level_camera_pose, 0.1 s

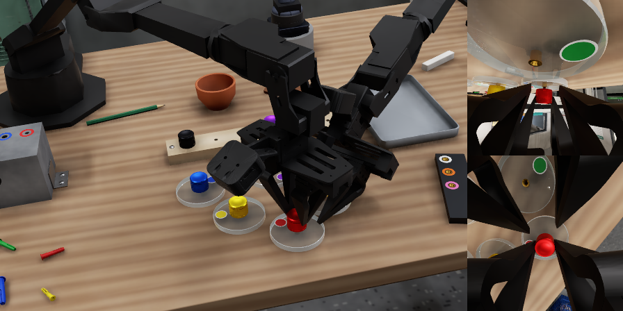R 34 504 579, -1 100 0, 66 1 -75, 24. L 54 516 600, -53 57 -62, 76 0 -65, 36. Camera 1258, -5 57 82, 100 9 0
R508626395499600500566501425024 L513629400447557438576500435036

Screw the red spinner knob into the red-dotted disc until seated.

R508626395499600500530500405019
